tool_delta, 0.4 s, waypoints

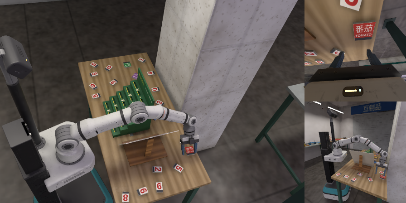R 407 1508 859, 13 85 -51, 97 0 25, 72. Base. Camera 1572, 9 77 64, 99 -11 0

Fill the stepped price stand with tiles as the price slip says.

R517514487500506500500
